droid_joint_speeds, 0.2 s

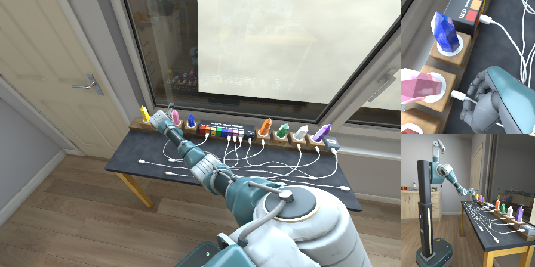R joints 40 7 -13 59 -7 -92 155, 681 -241 52, 63 2 -78, -61 -60 -51, 2, tips 17 35 107, 18 60 108, 7 44 72, -10 41 63, -21 39 58. Torso joints 775. Base. Head -35 48. Camera 120 -49 695, 55 -38 -75, -57 -82 0

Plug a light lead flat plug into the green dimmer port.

[-0.04, 0.00, 0.01, 0.26, -0.01, -0.22, -0.03, 0.98, 0.001, 0.006, -0.002, 0.002, -0.008, 0.000, 0.000, 0.000, 0.000, 0.000, -0.001, 0.006, 0.000, 0.000, 0.000, 0.000, 0.000, -0.001, 0.00, 0.00, 0.00]
